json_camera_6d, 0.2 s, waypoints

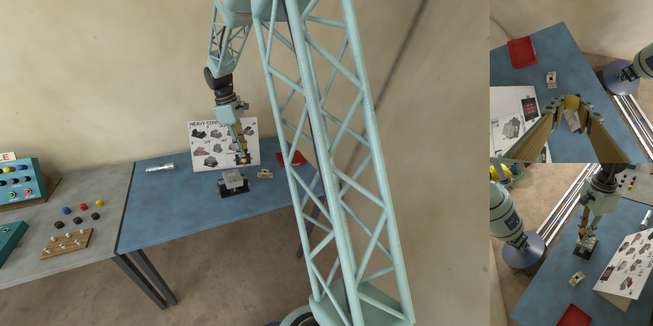R -11 -64 871, 27 79 55, -28 61 -74, 32. Base. Head -20 38. Camera 725, 0 -79 -61
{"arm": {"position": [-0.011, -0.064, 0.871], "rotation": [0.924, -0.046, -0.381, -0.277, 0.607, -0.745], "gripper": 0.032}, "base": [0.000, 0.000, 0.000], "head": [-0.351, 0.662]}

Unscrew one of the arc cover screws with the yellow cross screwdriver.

{"arm": {"position": [-0.011, -0.061, 0.870], "rotation": [0.958, -0.152, -0.244, -0.097, 0.628, -0.772], "gripper": 0.000}, "base": [0.000, 0.000, 0.000], "head": [-0.362, 0.662]}
